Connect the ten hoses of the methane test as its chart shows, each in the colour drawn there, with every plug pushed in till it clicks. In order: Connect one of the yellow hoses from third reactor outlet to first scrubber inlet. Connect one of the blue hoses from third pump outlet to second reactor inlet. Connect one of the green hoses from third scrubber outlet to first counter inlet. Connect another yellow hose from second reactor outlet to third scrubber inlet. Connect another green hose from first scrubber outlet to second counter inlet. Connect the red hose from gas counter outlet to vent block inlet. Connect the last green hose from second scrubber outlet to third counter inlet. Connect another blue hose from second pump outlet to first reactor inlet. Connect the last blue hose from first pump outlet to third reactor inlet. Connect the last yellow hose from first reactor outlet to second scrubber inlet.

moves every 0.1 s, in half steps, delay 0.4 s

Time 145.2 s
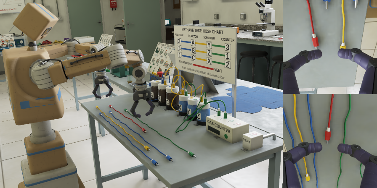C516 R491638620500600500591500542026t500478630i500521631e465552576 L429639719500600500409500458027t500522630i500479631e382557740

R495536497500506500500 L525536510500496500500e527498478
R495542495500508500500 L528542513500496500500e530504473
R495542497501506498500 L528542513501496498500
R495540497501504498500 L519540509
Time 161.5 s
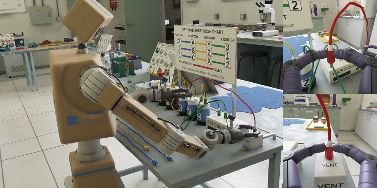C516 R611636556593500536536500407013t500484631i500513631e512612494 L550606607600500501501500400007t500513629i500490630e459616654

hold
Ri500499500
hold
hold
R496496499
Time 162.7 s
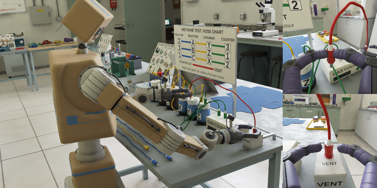C516 R610637556593500536536500407026t500478630i500521630e512612493 L550606607600500501501500400007t500513629i500490630e459616654

R423446475501504498500
R419436476501504498500
R421432476499504498500
R421430476499504498500
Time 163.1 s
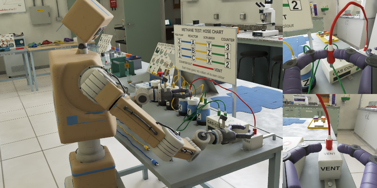C516 R600635552594501535535500406026t500478630i500521630e509613483 L550606607600500501501500400007t500513629i500490630e459616655

R428436480501506498500
R444452486e477522498
R464468491e476524502
R482482494e485514504
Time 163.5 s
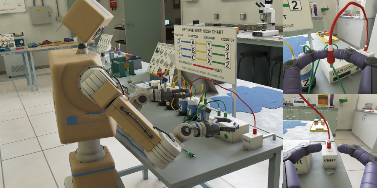C516 R583622547594501533533500406026t500478630i500521630e505612471 L550606607600500501501500400007t500513629i500490631e459616655

hold
hold
hold
B500497495
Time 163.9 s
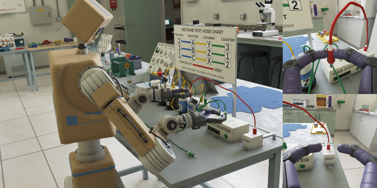C516 R571612543595501531531500405026t500478630i500521630e500616469 L550606607600500501501500400007t500513629i500490631e459616655

B500489483
R498496499500500500500 B500480466
B500471451
B499466443
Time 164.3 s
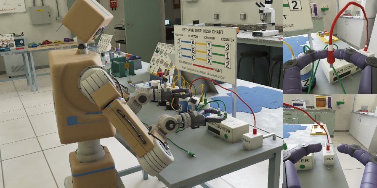C516 R570612543595500530530500405026t500478630i500521630e499616469 L550606607600500501501500400007t500513629i500490631e459616655

B499463438
R496496501 B499464439
B499471449
B500478462
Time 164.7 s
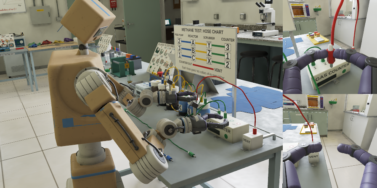C516 R570611522598500521521500402026t500478630i500521630e493616455 L556606587600500491491500400007t500513629i500490631e470616643

B500488480
hold
hold
hold
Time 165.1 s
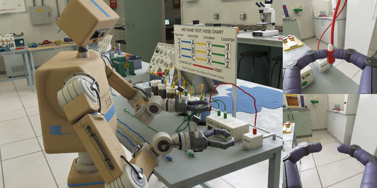C516 R565612482600500504504500400026t500478630i500521630e476616431 L563606549597500474474500403007t500513629i500490631e487616621

hold
B500500500
R497496503
hold
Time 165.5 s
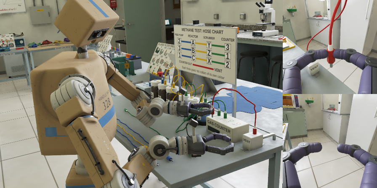C516 R563611476600500500500500400026t500478630i500521630e473617427 L563606543596500471471499404007t500513629i500490631e490616616

hold
L504502514500496500500
L514510527500492500500
L525520547500484500500
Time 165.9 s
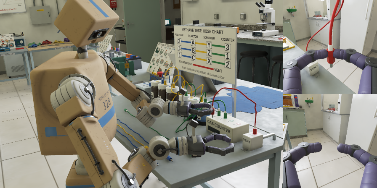C516 R563611475600500500500500400026t500478630i500521630e473616427 L563606542596500470470500404007t500513629i500490631e490616615

L537530567500478500500
L541534576500474500500e496502509
L544536577500474500500e499500502
L545536577500472500500e498502499
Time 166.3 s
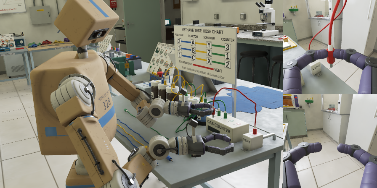C516 R563611475600500500500500400026t500478630i500521630e473617427 L565608545596500473473500404007t500513629i500490631e490617616

L545536577500472500500e498502494
L547532568500476500500
L549526551500482500500
L552520534500490500500
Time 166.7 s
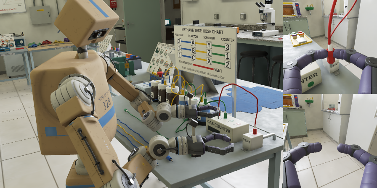C516 R563611476600500500500500400026t500478630i500521630e473616427 L574615561600500491491500400007t500513629i500490631e489618618

L553514519
L550510509
L547508506501500502500i500524482
L534504503
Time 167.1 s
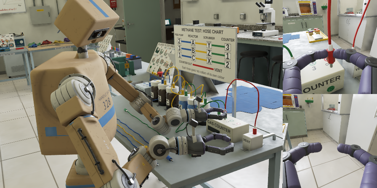C516 R563611476600500500500500400026t500478630i500521630e473616427 L585623576600499509509500400007t500513629i500489631e489618616

L521502501
Le509492495
L500496500
hold
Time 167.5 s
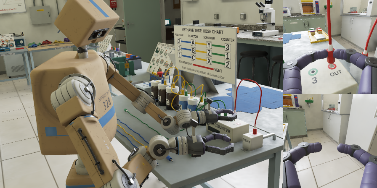C516 R563611476600500500500500400026t500478630i500521630e473616427 L597627579599499511511500401007t500513629i500489631e491616612

hold
hold
hold
L498496501
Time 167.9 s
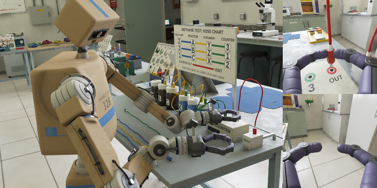C516 R563611476600500500500500400026t500478630i500521630e473617427 L600627579599500510510501401007t500513629i500489631e493614611

hold
L498496501
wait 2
L499502502
L499508502
L498508501
L498504501
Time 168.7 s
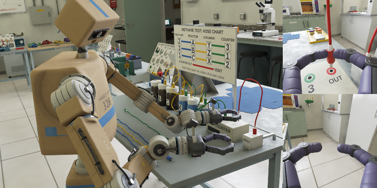C516 R563611476600500500500500400026t500478630i500521630e473617427 L600627579599500510510500401007t500513629i500489631e493614611

L496504501
L496508501
L497512503
L499514502
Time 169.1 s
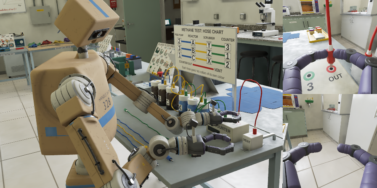C516 R563611476600500500500500400026t500478630i500521630e473617427 L600629579599500510510500401007t500513629i500489631e493615609

L498518501
L496522501
L496522501
L496524501
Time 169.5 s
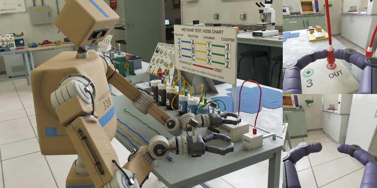C516 R563611475600500500500500400026t500478630i500521630e473617427 L600631579599500510510500401007t500513629i500489631e492615608

R501498502 Lt500484489i500525480
L497510503
L496502501
L496494501
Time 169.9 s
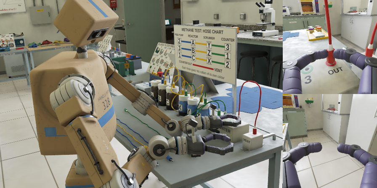C516 R562611475600500500500500400026t500478630i500521630e473616427 L600634579599499510510500401007t500513629i500489631e492616606

L496492501
hold
hold
Lt500491495i500514491
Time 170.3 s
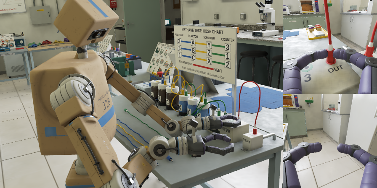C516 R563612476600500500500500400026t500478630i500521630e473616427 L600634579599500510510500401007t500513629i500489631e492616606

Lt500500499i500501500
Lt500502500i500498500
Lt500504500i500496500
Lt500510501i500489500
Lt500508500i500489499
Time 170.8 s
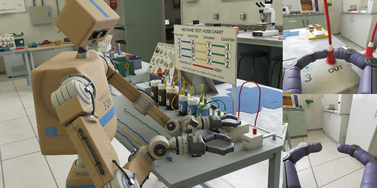C516 R563611475600500500500500400026t500478630i500521630e473617427 L600634579599500510510501401007t500513629i500489631e492616607

Lt500504500i500493500
hold
hold
Li500501500
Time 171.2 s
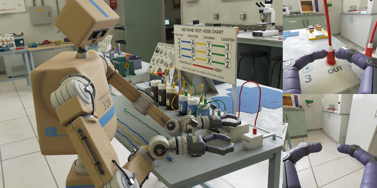C516 R563611475600500500500500400026t500478630i500521630e473616427 L600633579599500510510500401016t500518630i500485631e492616607

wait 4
L494496502
L492496502
L484496500
L473496499
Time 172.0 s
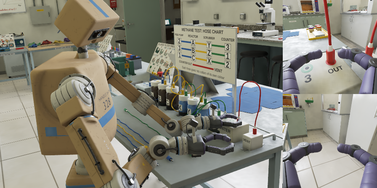C516 R563611475600500500500500400026t500478630i500521630e473617427 L600634579599500510510500401026t500522630i500479631e492616607

R496496501498498501500 L460494498e492506523
R494496502496496501500 L450492499502504499500
R492496500495492503500 L447490502506508500500
R488498501489486507500 L450490507509514502500
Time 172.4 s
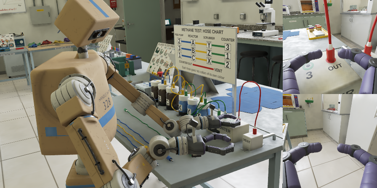C516 R563611475600500500500500400026t500478630i500521630e473616427 L598633579599500510510500401026t500522630i500479631e491617608

R484498500484478509500 L451488511514522505500
R481498499480472510500 L456486514516528506500
R479498497478470512500 L460486515518532506500
R477498498479470514500 L461486517520532505500e487452597
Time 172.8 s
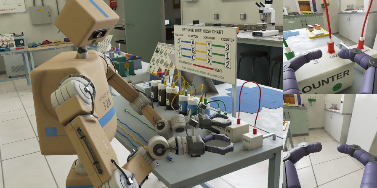C516 R562611475600502505505497400026t500478630i500521630e472615424 L588632578600501506506504400026t500522630i500479631e488619616

R479498499479470514500 L461486517518532506500
R479498499476470513500 L461486517518532506500
R479500497476468513500 L460488515518534506500
R479500497479468514500 L462486514518534506500
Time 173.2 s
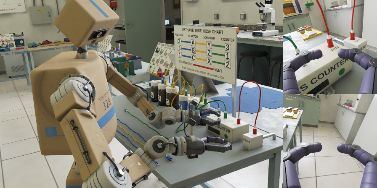C516 R558612476597512523525483405026t500478630i500521630e469601410 L578630580599506486485516402026t500522630i500479631e484615635

R479500497479470514500 L463486516519532507500
R479498499477470514500 L461486517519532507500
R479498499477468514500 L460486515519534507500
R481498497477468514500 L462486514519534507500
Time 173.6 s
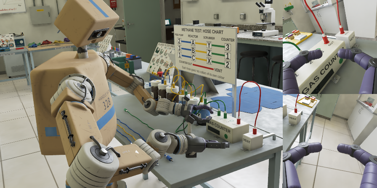C516 R554612476588525540546471416026t500478630i500521630e464584400 L570628583592514464462528412026t500522630i500479631e480603653

R482498496479470514500 L462488514519532507500
R481498499479472514500 L463486516519532507500
R481498499477472514500 L463486516519532509500
R481500499477472514500 L463488518521530509500
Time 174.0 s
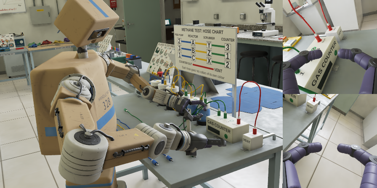C516 R549613476574541553567464435026t500478630i500521630e461574396 L561626586581524447441537428026t500522630i500479631e474590665

R483502498477474514500 L465492524524528512500
R482510496477480514500 L467498530525522516500
R483516492475486515500 L469504539526514518500
R484520488476492517500 L471508545529510521500
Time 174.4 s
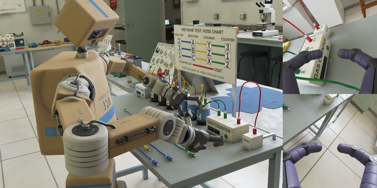C516 R545614475557557559582462457026t500478630i500521630e463570396 L553624588566537434425542449026t500522630i500479631e469579671

R484522488476494517500 L472510549533508522500
R484524488474494517500 L472512551533506522500
R484524488474494517500e546484525 L473512553533504522500e523470494
R484524488475496515500 L474512550533504522500e528474490
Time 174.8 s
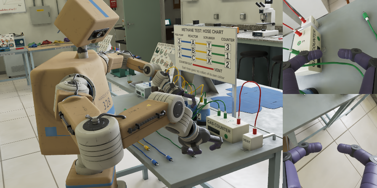C516 R541617474542572554591466475026t500478630i500521630e470568399 L546625596551556435415541468026t500522630i500479631e466572674

R484524486473496516500 L474512550533504524500
R484526486474494517500e544480532 L472514551533506524500
R484526488476494517500e542476532 L474514548533506522500
R484524488475496515500 L472514549533504522500
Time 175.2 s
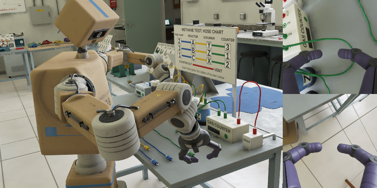C516 R538623470530586541595474485026t500478630i500521630e478566403 L540629607538577449408533481026t500522630i500479631e467567674

R484524488473496516500e544474540 L472514549535504524500
R484526488474494517500e542468542 L472512549535504522500e543470476
R484524488475494515500e539474543 L475512546532504520500e542462470
R485520490479496514500e532480541 L478512541528504519500e542468470
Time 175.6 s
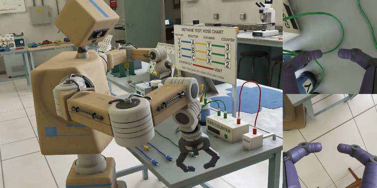C516 R534630467517595525598484493026t500478630i500521630e487562409 L534633618523592468403521491026t500522630i500479631e473563672

R489516490484496510500e526484534 L480508532523502517500e533480477
R492510494489498507500e517488524 L485504521517502510500e526488481
R493504496493500504500 L490500511510502506500e515488488
Le510496491
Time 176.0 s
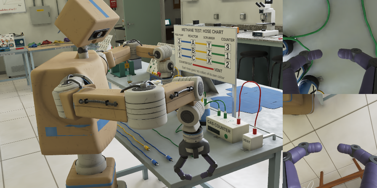C516 R531636464505600507600495499026t500478630i500521630e495556417 L528637629507599490400507498026t500522630i500479631e480558667

hold
hold
L498498501
hold
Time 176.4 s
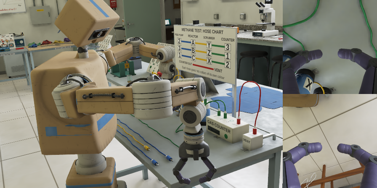C516 R530638462500600500600500500026t500478630i500521630e499554422 L525638634500600500400500500026t500522630i500479631e484554664

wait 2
R498498499
R498500499 L499498496
hold
L498498499
hold
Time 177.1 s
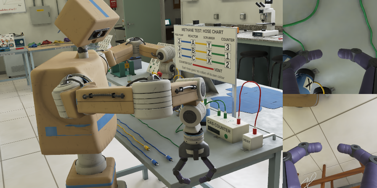C516 R530638462500600500600500500026t500478630i500521630e499554423 L525638634500600500400500500026t500522630i500479631e484554664

hold
B500501501
B499505508
B498512522
B497520537
L497500505 B495527549
